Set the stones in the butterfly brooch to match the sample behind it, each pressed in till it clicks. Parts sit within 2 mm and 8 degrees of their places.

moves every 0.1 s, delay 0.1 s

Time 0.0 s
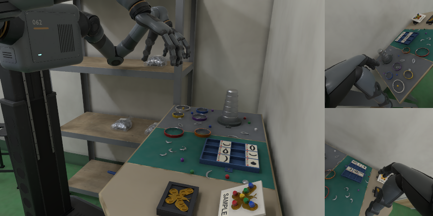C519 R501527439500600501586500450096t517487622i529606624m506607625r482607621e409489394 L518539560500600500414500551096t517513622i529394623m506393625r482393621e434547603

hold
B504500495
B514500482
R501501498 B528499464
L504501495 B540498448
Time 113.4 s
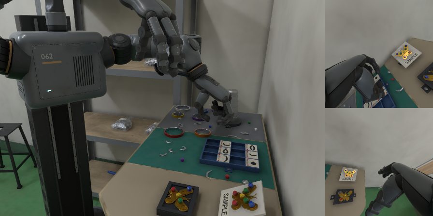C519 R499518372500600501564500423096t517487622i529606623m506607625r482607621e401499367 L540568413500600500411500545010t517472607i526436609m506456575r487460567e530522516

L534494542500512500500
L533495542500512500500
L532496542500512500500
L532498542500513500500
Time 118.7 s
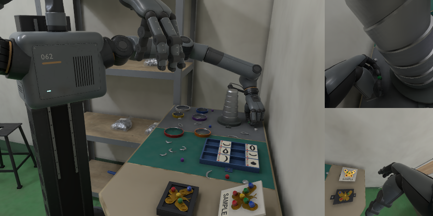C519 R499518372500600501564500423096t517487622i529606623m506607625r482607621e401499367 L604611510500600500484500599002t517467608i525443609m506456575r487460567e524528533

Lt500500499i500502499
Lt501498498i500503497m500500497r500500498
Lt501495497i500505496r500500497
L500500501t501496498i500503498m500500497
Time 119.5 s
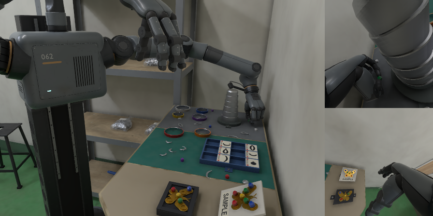C519 R499518372500600501564500423096t517487622i529606623m506607625r482607621e401499367 L604608510500600500484500599001t517467607i525444609m506456570r487459562e523527535

L500460499
L498454498
L494450491
L488451483500499500500
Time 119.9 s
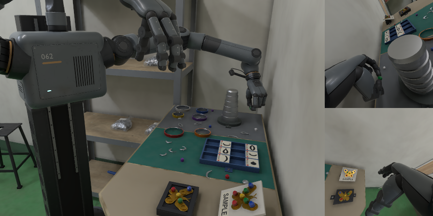C519 R499518373500600501564500423096t517487622i529606623m506607625r482607621e401499367 L604590509500600500484500599001t517467607i525444609m506456567r487458560e520518538

L481458472500498500500
L475467464500498500500
L472474459500498501500t501497499i500503498r500500499
L471479457500498501500t501496499i500504498m500500499r500500498
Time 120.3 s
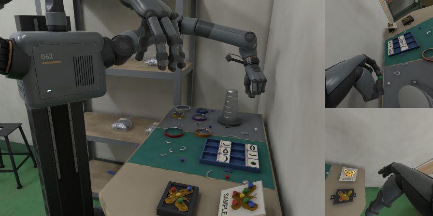C519 R499518372500600501564500423096t517487622i529606623m506607625r482607621e401499367 L593572494501600501480500598001t517467607i525444609m506456567r487458560e511500543

L470483456500498500500m500500498r500499498
L470486456500497500500t501495498i500505497m500500497r500499498
L469488454499497500500t501494498r500499498
L469490453499497500500m500499498
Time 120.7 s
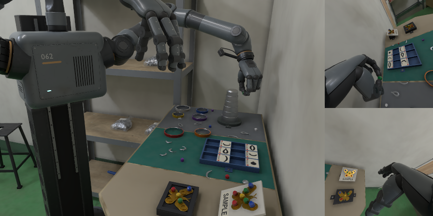C519 R499518373500600501564500423096t517487622i529606623m506607625r482607621e401499367 L582566478501600501477499597000t517467607i525444609m506456565r487458558e507494544

L469493454t501494498i500506498
L470494455500498500500t501495498
L470496454500497500500i500505498
L469496453499497500500t501497499i500503498m500500501
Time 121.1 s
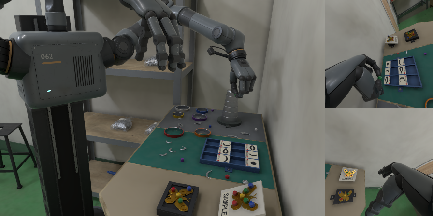C519 R499518372500600501564500423096t517487622i529606623m506607625r482607621e401499367 L568563458501600501474499596000t517466607i525445609m506455563r486457557e505490543

L469498454499497500500m500501502r500501501e513514497
L469500454500497500500
L469501453500497500500t502496499i500504498
L471502454499496500500
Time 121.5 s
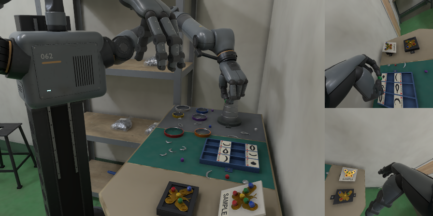C519 R499518372500600501564500423096t517487622i529606623m506607625r482607621e401499367 L554563438500600501470499595000t517467607i525444609m506456565r487458558e511497541

L473503454498496500500
L472504454499497500500t501495498i500505498m500499499r500499500
L469506452500497499500t501496498i500504498r500499499
L468507452500497499500
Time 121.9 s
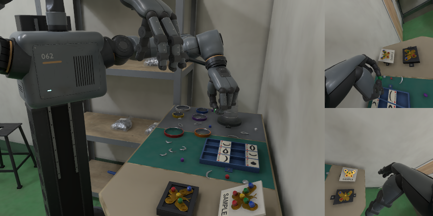C519 R499518373500600500564500423096t517487622i529606623m506607625r482607621e401499367 L541564418500600500466500594000t517467607i525445609m506455565r487458558e524524533

L469510453499497500500t501497499i500503498m500501501r500500501
L470513455499498500500r500501502
L470517456499498500500m500501502
L471521457500497500500i500504498
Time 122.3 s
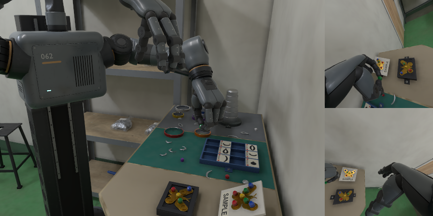C519 R499518373500600500564500423096t517487622i529606623m506607625r482607621e401499367 L526570395500600500462500592000t517467607i525444609m506456566r487458559e530541506

L474528461t501496498m500499500
L478535467499498499500t501495498i499505498m500499498r500499499
L487544480i499505497r500499498
L496547493t502494498i500506497m500500498
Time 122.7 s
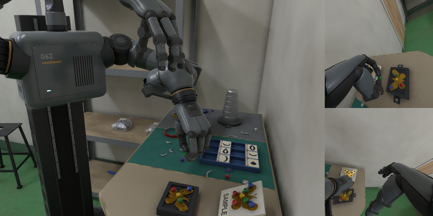C519 R499518372500600501564500423096t517487622i529606623m506607625r482607621e401499367 L517582382501600500459500591000t517467607i525445609m506455565r487458558e528549493

L500544500
L500536501t502495498i500505497
L500525501t501497499i500503498
L500517500m500500502r500501501
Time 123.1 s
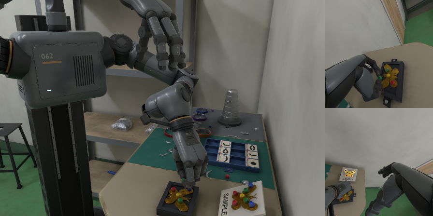C519 R499518373500600501564500423096t517487622i529606623m506607625r482607621e401499367 L517600382501600500459500591000t517467607i525445609m506455564r486457557e524557493

L501509500500500500500i500503499r500501502
Lt501497499m500501503
L500501501r500500502
hold
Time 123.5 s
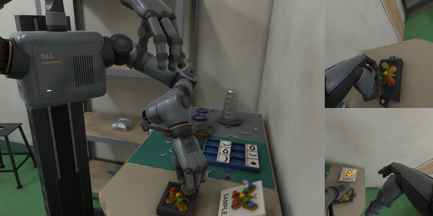C519 R499518372500600501564500423096t517487622i529606623m506607625r482607621e401499367 L517603381501600500459500591000t517467607i525444609m506456566r487458559e523559493

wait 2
L500500499
L500501498
L500502499
L500503500
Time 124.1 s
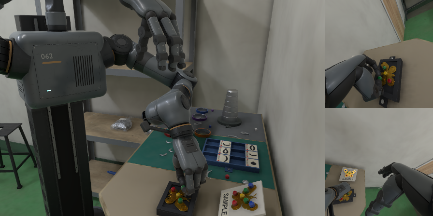C519 R499518372500600501564500423096t517487622i529606623m506607625r482607621e401499367 L517603381500600500459500591000t517467607i525444610m506456567r487458560e523559493

L500505500e501498500
L500505500
L501503500
L500502500
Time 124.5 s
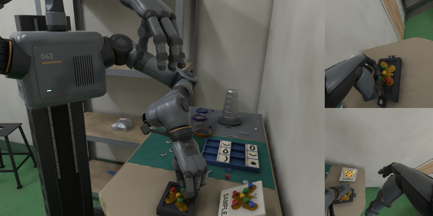C519 R499518372500600501564500423096t517487622i529606623m506607625r482607621e401499367 L517605381501600500459500591000t517467607i525444610m506456567r487458560e523559493

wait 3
Li500503498
Li500504498
Lt502496498i500505497m500499499r500500499
L500501500i500504498
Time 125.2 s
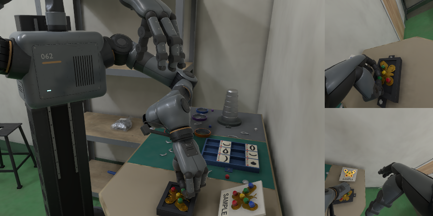C519 R499518372500600501564500423096t517487622i529606623m506607625r482607621e401499367 L517605381500600500459500591000t517467607i525445609m506456567r487458560e523559493

Lt502497499i500503498
Lt501498500i500502499
Lt500499500i500501500
Lt500501500i500499500
Li500499500
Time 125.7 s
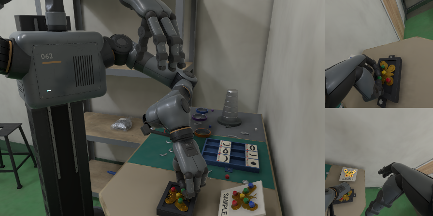C519 R499518373500600501564500423096t517487622i529606623m506607625r482607621e401499367 L517606381500600500459500591001t517467607i525444609m506455566r487458559e523559493

Lt500502500i500498500
Lt500503500i500497500
Lt500507500i501492500m500501502r500500502
Lt501506500i501492500m500501505r500501504
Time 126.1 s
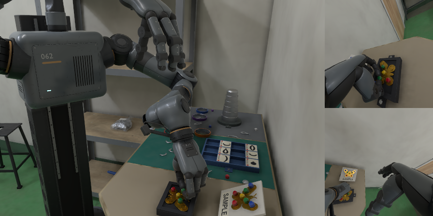C519 R499518372500600501564500423096t517487622i529606623m506607625r482607621e401499367 L517606381500600500459500591004t517469607i525442609m506455566r487458559e523559493

Lt500502501i500495500m500500506r500501505
Lt500499501i500499500m500500506r500501505
hold
L500497500r500500502
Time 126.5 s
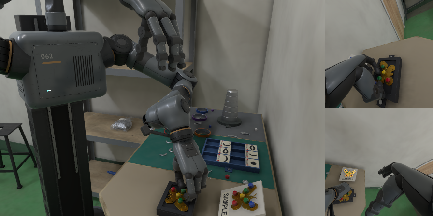C519 R499518372500600501564500423096t517487622i529606623m506607625r482607621e401499367 L517606381500600500459500591011t517473608i526435609m506456572r487459564e523559493

L500494501m500500501r500500501
L499493501
L499495502
L498497506
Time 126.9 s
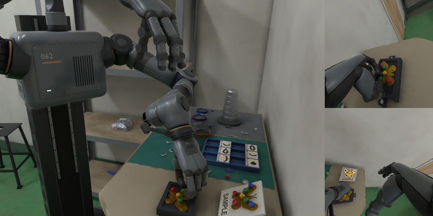C519 R499518372500600501564500423096t517487622i529606623m506607625r482607621e401499367 L517604381501600500459500591010t517472608i526435609m506456574r487459566e524558493

L497498509r500500501
L497499510
L498500508
L499503505
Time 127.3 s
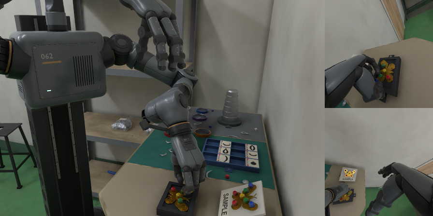C519 R499518372500600501564500423096t517487622i529606623m506607625r482607621e401499367 L516603384500600500459500591010t517472608i526435609m506456574r487459567e524558496

L500506501
L500510500
L500514501
L499516502i500498503
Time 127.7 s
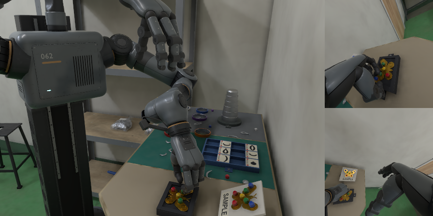C519 R499518373500600501564500423096t517487622i529606623m506607625r482607621e401499367 L516604385501600499459501591009t517472608i525437607m506456574r487459567e524559497

L499517502i500497504
Li500497505
Li500496506
L499510503i500495507
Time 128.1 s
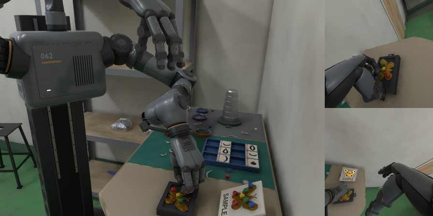C519 R498518373500600500564500423096t517487622i529606623m506607625r482607621e401499367 L516604385501600497459503591009t517472608i525438605m506456574r487459567e523559497

L499503503
L499499502i500494507
L499496501
L500495500
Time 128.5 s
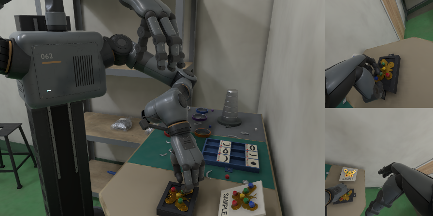C519 R499518373500600501564500423096t517487622i529606623m506607625r482607621e401499367 L516603386501600499459501591010t517472608i525436610m506456574r487459567e524559498

L500496499
Li500500499
Li500503497
Li500503496
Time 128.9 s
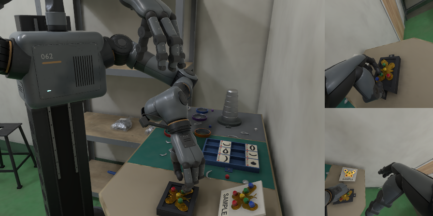C519 R499518372500600501564500423096t517487622i529606623m506607625r482607621e401499367 L515602385500600500459500591012t517472608i526432613m506456574r487459567e524558497

hold
hold
L501497501
L503494502
L511493506500498499500
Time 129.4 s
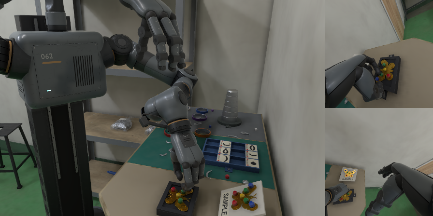C519 R499518372500600501564500423096t517487622i529606623m506607625r482607621e401499367 L516601386500600500459500591010t517472608i526435609m506456574r487459567e524557497

L519494511501497498500
L528496516502496498500
L535498520502495497500e505487518
L539500522502494496500e505485520
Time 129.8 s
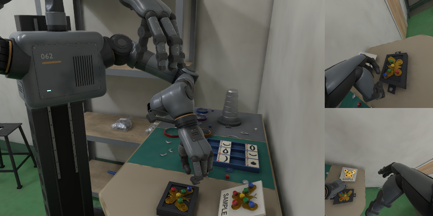C519 R499518372500600501564500423096t517487622i529606623m506607625r482607621e401499367 L525599391503600502454500589010t517472608i526435609m506456574r487459567e526553503

L542501524502494496500e503488520
L542503523502494497500
L538506521502495497500
L531508518502496497500
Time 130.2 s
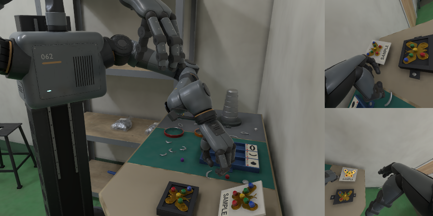C519 R499518372500600501564500423096t517487622i529606623m506607625r482607621e401499367 L541599400507600505448500585010t517472608i526435609m506456574r487459567e527550509

L522511513501497498500
L513512507
L504511502500499499500
L500507500
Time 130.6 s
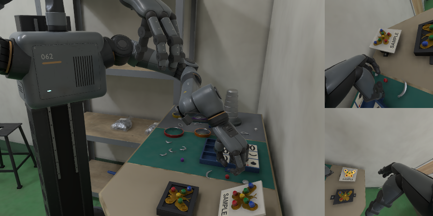C519 R499518373500600501564500423096t517487622i529606623m506607625r482607621e401499367 L552604405510599506444500583010t517472608i526435609m506456574r487459567e527549513

L500504500
hold
hold
hold
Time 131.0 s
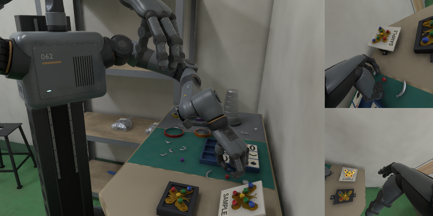C519 R499518372500600501564500423096t517487622i529606623m506607625r482607621e401499367 L552606405511599507443501582010t517472608i526435609m506456574r487459567e526551513

L499503499
L498507499
L499510499
L500510499
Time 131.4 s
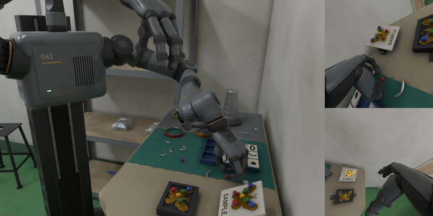C519 R499518372500600501564500423096t517487622i529606623m506607625r482607621e401499367 L552608405511599507443501582010t517472608i526435609m506456574r487459567e526552512

L500509500
L500506500
L500504500
Lt500501500
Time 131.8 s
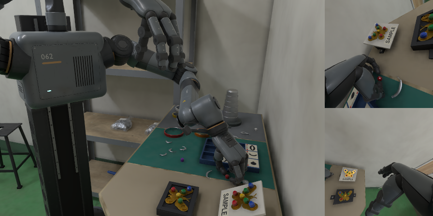C519 R499518373500600501564500423096t517487622i529606623m506607625r482607621e401499367 L552611405511599506444501583010t517472608i526435609m506456574r487459567e526553512

Lt501498499i500502499m500500499r500500498
Lt501497499i500504499m500500497r500500497
L499503501
Lm500500497r500500497
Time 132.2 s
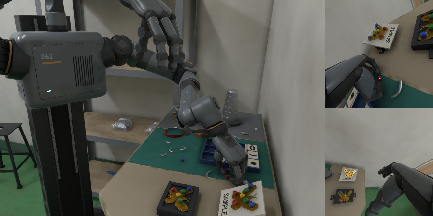C519 R499518372500600501564500423096t517487622i529606623m506607625r482607621e401499367 L552611405511599506444501583007t517471607i525437608m506456573r487459565e525553512

Li500501500m500500497r500500497
Li500500501m500500497r500500497
Li500499501r500499498
Li500501500r500499500
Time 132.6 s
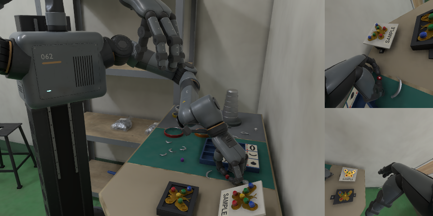C519 R499518372500600501564500423096t517487622i529606623m506607625r482607621e401499367 L552611405511599506444501583006t518469607i525438608m506456569r487459561e525553512

Lt500497499i500503499
L500502501t500495499i499505499m500500498r500500498
L500498501m500500497r500500497
L498492500i499504499m500500497
L494484496501501500500t501497499i500504499m500500497r500499498
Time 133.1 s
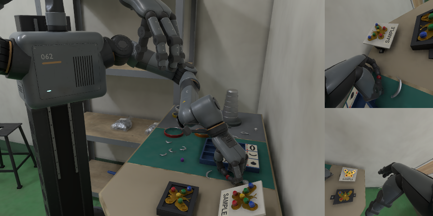C519 R499518372500600501564500423096t517487622i529606623m506607625r482607621e401499367 L552610405511599507443501582001t518466606i525442607m506456566r487458559e526553512

L488480492i500503500m500499498r500499498
L478480485500502500500t500499500i500501500e503495489
L468482477500504500500i500501500m500500501r500500501
L461486472500505500500m500500502
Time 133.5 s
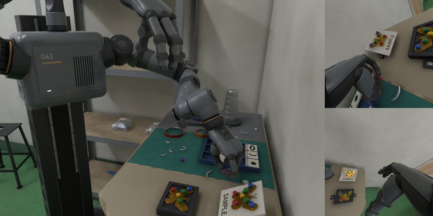C519 R499518373500600501564500423096t517487622i529606623m506607625r482607621e401499367 L545603400511599507446500584001t517466606i525442608m506455564r486457557e527551507

L457491470500505500500i500502500m500500503r500501502
L455494469500505500500m500500502
L455495469500505500500
L458498471500505501500e494506467
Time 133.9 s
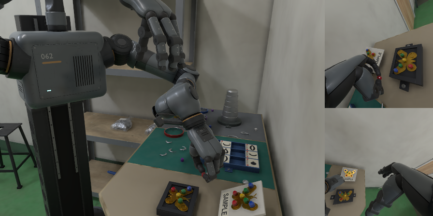C519 R499518372500600501564500423096t517487622i529606623m506607625r482607621e401499367 L526599387511599506452500588001t517466607i525442609m506456567r487458559e525556494

L460500472500505500500t501498500i500502499r500500501e493505468
L466502476500504500500e492506472
L474504482i500503499m500500501e492506479
L485508490500501500500
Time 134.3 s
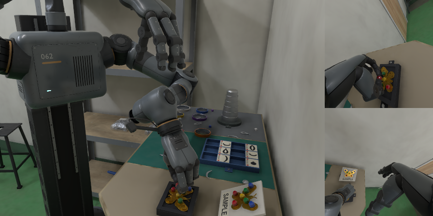C519 R499518372500600501564500423096t517487622i529606623m506607625r482607621e401499367 L511599377512599506457500590001t517466607i525442609m506456567r487458560e522558484

L494509496499501500500
L498507499
L500503500
hold
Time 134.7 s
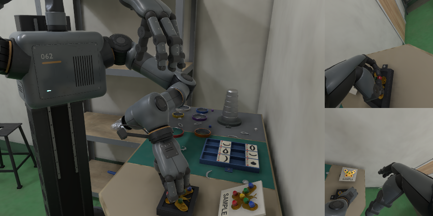C519 R499518373500600501564500423096t517487622i529606623m506607625r482607621e401499367 L507602374512599505459500591001t517466607i525443609m506456568r487458560e520560481

L500501500
hold
hold
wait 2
L501501500
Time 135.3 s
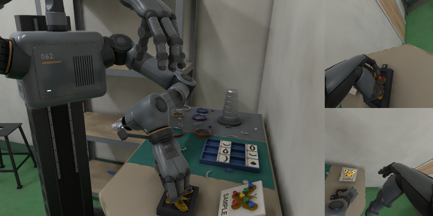C519 R499518372500600501564500423096t517487622i529606623m506607625r482607621e401499367 L507602374511599505459500591001t517466607i525443609m506456568r487458560e520560481

L501503500
L501504500
L500505500
L500505500
